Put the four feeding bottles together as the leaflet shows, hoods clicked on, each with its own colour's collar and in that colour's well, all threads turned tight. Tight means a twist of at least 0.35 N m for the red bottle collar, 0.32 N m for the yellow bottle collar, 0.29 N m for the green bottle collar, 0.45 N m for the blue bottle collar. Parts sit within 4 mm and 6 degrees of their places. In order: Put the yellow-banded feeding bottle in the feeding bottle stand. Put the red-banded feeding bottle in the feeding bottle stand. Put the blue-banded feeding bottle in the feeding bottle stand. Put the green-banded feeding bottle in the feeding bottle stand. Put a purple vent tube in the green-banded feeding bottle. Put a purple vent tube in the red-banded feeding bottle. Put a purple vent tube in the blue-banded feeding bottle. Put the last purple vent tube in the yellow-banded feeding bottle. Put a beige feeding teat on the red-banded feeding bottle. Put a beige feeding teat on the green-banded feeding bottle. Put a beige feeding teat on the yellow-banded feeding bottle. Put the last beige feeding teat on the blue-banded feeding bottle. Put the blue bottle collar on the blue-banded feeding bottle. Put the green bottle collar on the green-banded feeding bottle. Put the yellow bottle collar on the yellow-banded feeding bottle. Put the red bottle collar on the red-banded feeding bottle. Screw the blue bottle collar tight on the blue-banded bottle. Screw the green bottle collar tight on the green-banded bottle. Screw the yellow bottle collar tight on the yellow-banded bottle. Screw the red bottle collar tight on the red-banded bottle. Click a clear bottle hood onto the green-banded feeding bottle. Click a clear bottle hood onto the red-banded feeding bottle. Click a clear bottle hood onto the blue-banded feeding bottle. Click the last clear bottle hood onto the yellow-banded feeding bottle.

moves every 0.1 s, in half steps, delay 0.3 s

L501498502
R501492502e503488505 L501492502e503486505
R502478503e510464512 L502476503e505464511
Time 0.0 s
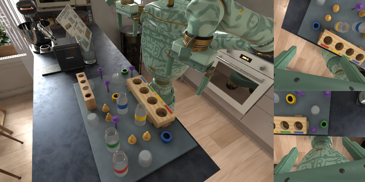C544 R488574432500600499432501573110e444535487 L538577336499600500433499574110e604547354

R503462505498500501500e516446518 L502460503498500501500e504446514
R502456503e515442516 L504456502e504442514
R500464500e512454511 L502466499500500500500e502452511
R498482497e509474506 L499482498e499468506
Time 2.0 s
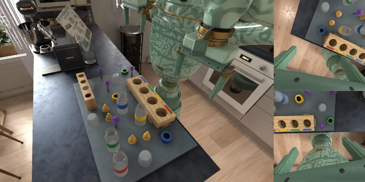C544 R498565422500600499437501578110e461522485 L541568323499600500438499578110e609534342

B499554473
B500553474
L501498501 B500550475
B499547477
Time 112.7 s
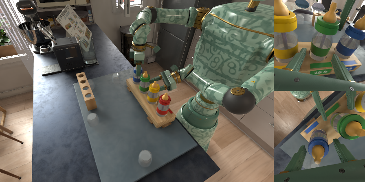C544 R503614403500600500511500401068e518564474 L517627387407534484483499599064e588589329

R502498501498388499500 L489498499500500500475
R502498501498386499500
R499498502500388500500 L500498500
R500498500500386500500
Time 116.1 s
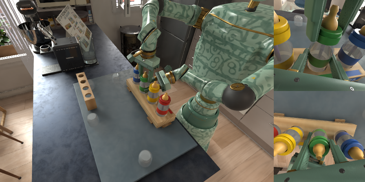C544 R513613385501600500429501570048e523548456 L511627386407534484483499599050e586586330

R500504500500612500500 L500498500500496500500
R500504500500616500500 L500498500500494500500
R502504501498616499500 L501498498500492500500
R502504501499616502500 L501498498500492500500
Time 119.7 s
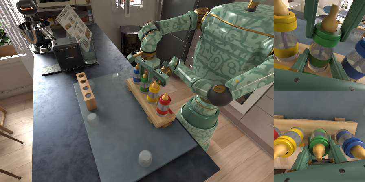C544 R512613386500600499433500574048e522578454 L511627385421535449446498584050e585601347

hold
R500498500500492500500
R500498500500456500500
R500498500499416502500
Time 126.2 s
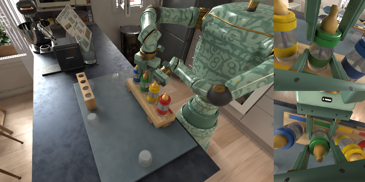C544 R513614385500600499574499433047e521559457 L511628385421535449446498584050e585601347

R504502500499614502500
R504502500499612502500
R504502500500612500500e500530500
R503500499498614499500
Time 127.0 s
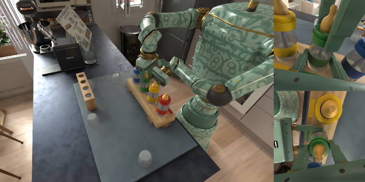C544 R512614385500600499430499429047e521567456 L511627385421535449446498584050e585601347

R505502498498612499500
R505500498498612499500
R505500498498608499500
R505500498499586497500e505528494
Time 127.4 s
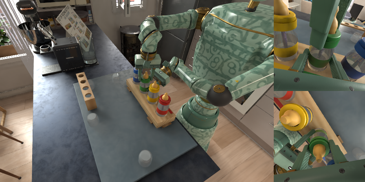C544 R512614385499600500400499500047e521572456 L511627385421535450445498584050e585601347

R505500498499562497500
R503500499499536497500
hold
hold
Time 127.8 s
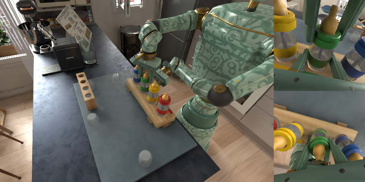C544 R512614386499600499420500560048e522576455 L511627385420535452448498585050e585601346

hold
R505500498501506498520 L498498499500494500514
hold
R503500499498506499500
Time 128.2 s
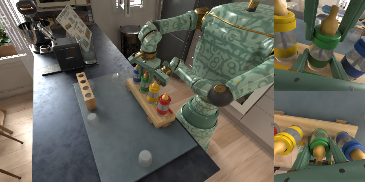C544 R512614386500600499426500567048e522578454 L511627385420535451447498585050e585601346

hold
R500498500500478500500 L512500506e501504503
R500498500500436500500 L531500518e505516507
R499498502500404500500 L545500526500502500500
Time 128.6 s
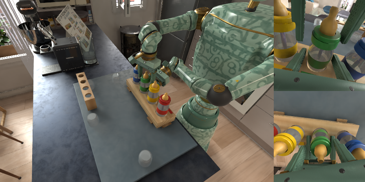C544 R513614385500600499427501569068e522578454 L511627385421535450446498584064e585601347

R501498503500394500500 L551498524500506500500
R502498501500392500500 L548498502499512502500
R500498500500392500500 L540500471499520502500e518486430
R500498500500394500500 L533500449500526500500e517456403
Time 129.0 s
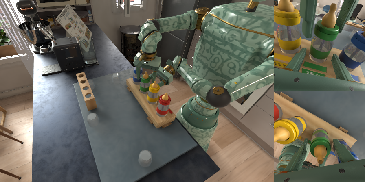C544 R513614385500600499404500527068e521575455 L517627389421535451446498584064e586604348

R500498500500392500500 L530500441500528500500e523438395
R500500500500392500500 L528498442500530500500
R500498500500392500500 L528498442500530500500
R500498500500392500500 L520500448500526500500
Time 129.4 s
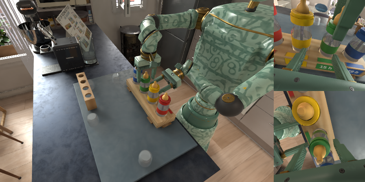C544 R513614385500600499413500451068e521570456 L526627383414534463460498592064e590603336

R500498500500392500500 L508500454498520499500e528440442
R499498502498394499500 L488498467498512499500e512450468
R501500503500392500500 L467498481e498466490
R501498503500392500500 L460498490e489478503
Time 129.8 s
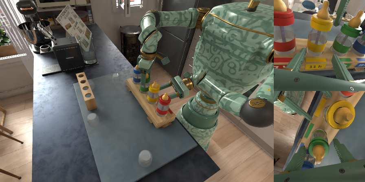C544 R513614385500600500472499404068e521565456 L530627372408534481479498598064e597589317

R500498500500392500500 L463498494
R500498500500394500500 L473500495
R502498501500394500500 L484498496
R502498501500392500500 L494498499500500500475
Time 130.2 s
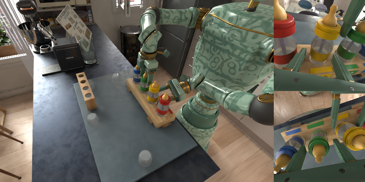C544 R513614385500600499548499412068e521561457 L524627368407534484482498598064e597581313

R499498502500392500500
R500498500500392500500
R500500500500394500500
R512498481500410500500
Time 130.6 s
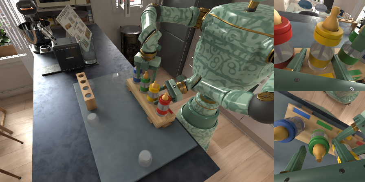C544 R513614385500600499596500471068e521558457 L521627367407534484482498598050e596580314

R528494449500440500500
R543492421500462500500e524504423
R547492414500472500500
R538496434500456500500
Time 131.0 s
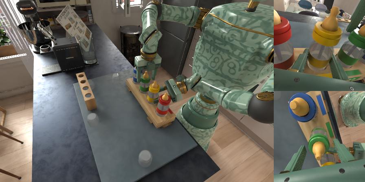C544 R514614383500600499592500538068e522555456 L521627367407534484482499598050e596580314

R520496465499426502500
R504498493499406502500
R499498502500398500500
R499498502500394500500
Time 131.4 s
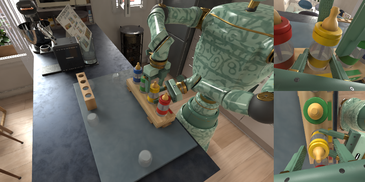C544 R522613368501600500577500564068e527555440 L521627367407534484482498598050e596580314

R500498500500394500500
R502500501500396500500
R502500501502396501500
R500498500502396501500
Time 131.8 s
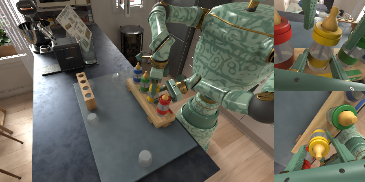C544 R522613367500600499512501599068e528552439 L521627367407534484482498598050e596580314

R500498500500394500500
R500500500500418500500
R501500503500458500500
hold
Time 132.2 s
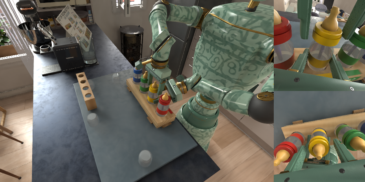C544 R522613367500600499441501581068e529550439 L521627367407534484482498598050e596580314

R500498500
hold
hold
hold
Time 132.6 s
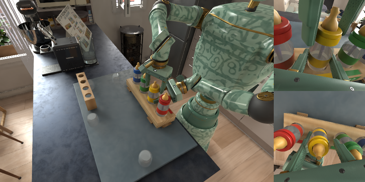C544 R523613368500600499421501561068e529550439 L521627367407534484482498598050e596580314

R503498499500500500468
hold
hold
hold
R500500500500502500500
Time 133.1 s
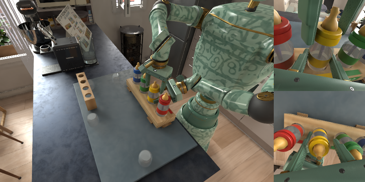C544 R523613367500600499421501561051e529550439 L521627367407534484482498598050e596580314

R500502500500514500500
R500504500500534500500
R500504500500568500500
R500504500500598500500e496518500
R500504500498612499500 L500500500500498500500
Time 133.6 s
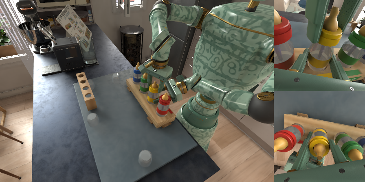C544 R523613367500600499423501564048e529550439 L521627367407534484482498598050e596580314

R500504500498616499500 L500500500500494500500
R502504501498616499500 L500500500500492500500
R502504501498616499500 L501500498500492500500
R500504500498616499500 L501500498500492500500
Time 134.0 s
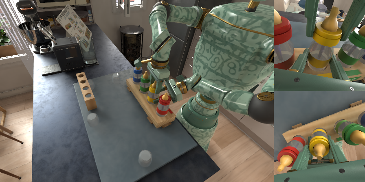C544 R523613367500600499474501597048e529552439 L521627367407534484482498598050e596581314

R500504500498616499500 L500500500502492501500
R500504500500616500500 L500500500502492501500
R500502500498618499500 L500500500502490501500
R500502500498618499500 L500500500500490500500
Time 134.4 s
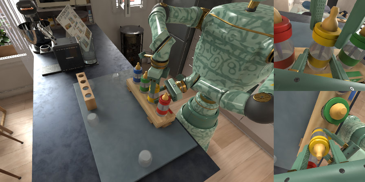C544 R523613367500600499554501584048e528553439 L521627367408534478477499597050e595583316

R501502503498616499500 L500500500500492500500e493506510
R502502501500616500500 L500500500502492501500
R502502501500616500500e496522503 L500500500503492499500
R502502501500616500500 L500500500501492498500
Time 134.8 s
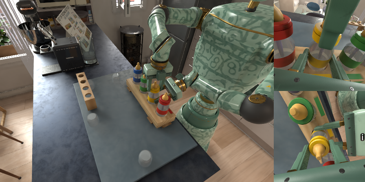C544 R523613367501600499599499517048e528555439 L521627367410534473470499596050e595586318

R502502501500616500500 L498500499501492498500
R502502501500614500500 L500500500500492500500
R502502501500614500500 L500500500500492500500
R502502501500616500500 L500500500501492498500
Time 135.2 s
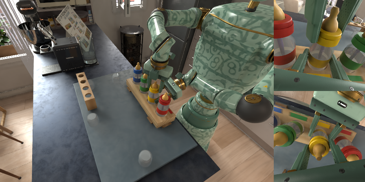C544 R522613367501600499579499439048e527559439 L521627367412534468465498594050e594588320

R503502499500616500500 L500500500501492498500
R503502499500616500500 L500500500500492500500
R504502500500616500500e500526500 L500500500500492500500
R504500500500616500500 L500500500500492500500
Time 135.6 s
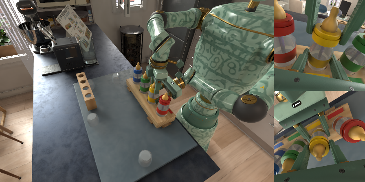C544 R522613367501600499509499400048e527562439 L521627367414534463460498592050e593591322

R503500499500614500500 L500500500501492498500
R503500499500614500500 L500500500501492498500
R504500500498616499500 L500500500501492498500
R504500500498616499500 L500500500500494500500
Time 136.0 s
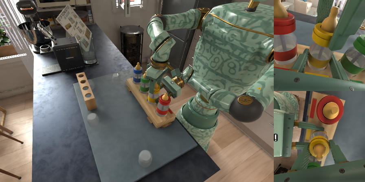C544 R522613367500600499433499426048e527566439 L521627367416534458455498589050e593594324

R504500500498614499500 L500500500499494497500e494504511
R504500500500614500500e505530494 L500500500501492498500e494506512
R503500499499608497500e508538488 L500500500501492498500
R503500499499570497500
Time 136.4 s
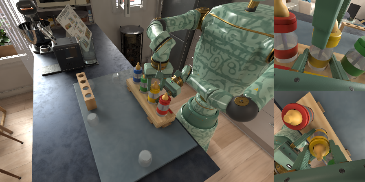C544 R522613367500600499400500499048e528570438 L521627367418534453450498586050e593596326

R504500500498528499500
hold
hold
R503500499501500498514
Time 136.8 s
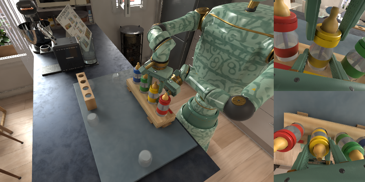C544 R522613367500600499423501564048e529576437 L521627367421535450446498584050e592598328

hold
hold
hold
R500498500500492500500
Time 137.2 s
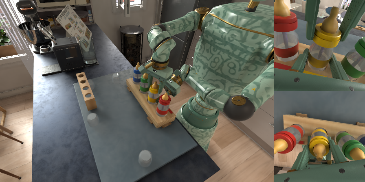C544 R522613367500600499425501566055e529576437 L521627367421534450446498584050e592598328

R500498500500454500500
R500498500500416500500
R500500500499396502500
R500498500498392499500
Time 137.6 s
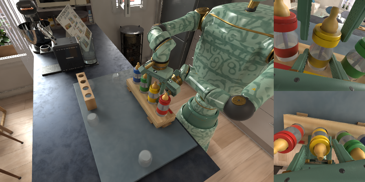C544 R522613367501600499424501565062e529576437 L521627367421535450446498584050e592598328

R502500501500392500500
R499498502500390500500
R499498502500390500500
R500498500500392500500
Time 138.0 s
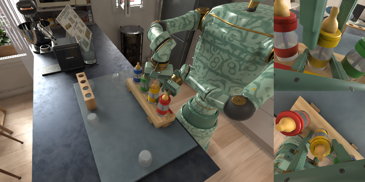C544 R523613367500600499400500503062e528572438 L521627367421535450446498584050e592597328

R500500500500392500500
R500498500500390500500
R500498500500392500500
R500498500500392500500
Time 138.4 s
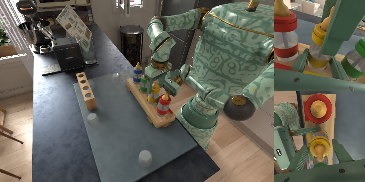C544 R523613367500600499428500431062e527567439 L521627367421535450446498584050e592597328

R500498500500392500500
R500498500500390500500
R500498500500390500500
R500500500500392500500
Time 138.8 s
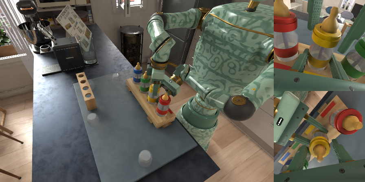C544 R523613367500600499498499400062e527563439 L521627367421535450446498584050e592597328

R499500502500392500500
R499498502500390500500
R500498500500392500500
R502498501500392500500
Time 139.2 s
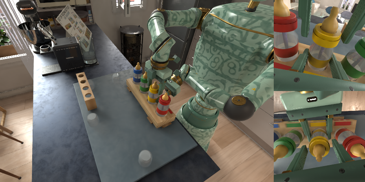C544 R523613367501600499569499428062e528559439 L521627367421535450446498584050e592597328

R502500501500392500500
R499498502500390500500
R500498500500390500500
R500498500500392500500e500498500
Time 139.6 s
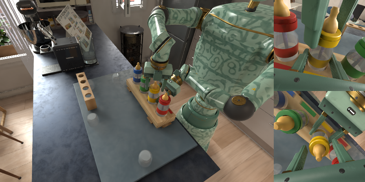C544 R523613367500600499600500498062e528556439 L521627367421535450446498584050e592597328

R500500500500392500500
R500500500500392500500
R500498500500390500500
R502498501502390501500
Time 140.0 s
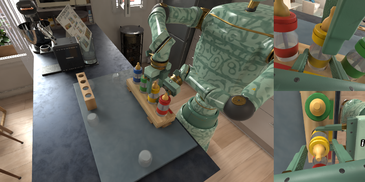C544 R523613367500600499572501570062e528554439 L521627367421535450446498584050e592597328

R502500501502390501500
R500500500500392500500
R500498500500392500500
R499498502500398500500
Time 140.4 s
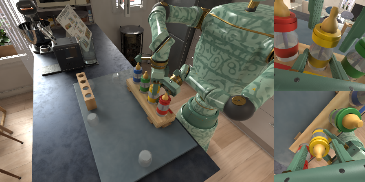C544 R523613367500600499501501600062e529552439 L521627367421535450446498584050e592597328

R502498501502434501500
R500500500500474500500
R500500500500496500500
hold
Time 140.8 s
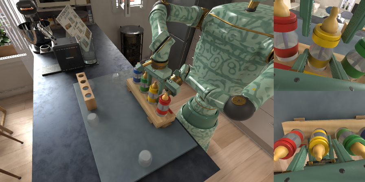C544 R523613367500600499431501573062e529550439 L521627367421535450446498584050e592597328

R502498501
hold
R503500499500500500506
hold
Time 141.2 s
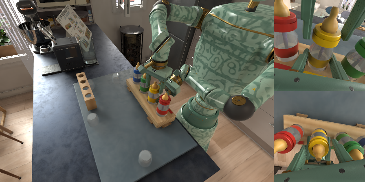C544 R522613367500600499423501564062e529550439 L521627367421535450446498584050e592597328

R503502499500500500468
hold
hold
hold
R502500501500508500500
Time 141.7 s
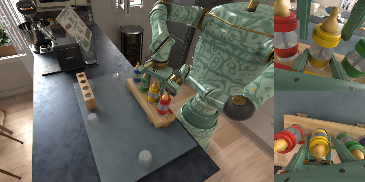C544 R523613367500600499423501564066e529550439 L521627367421535450446498584050e592597328

R502502501500524500500
R502504501500552500500
R500504500498582499500
R500504500498604499500
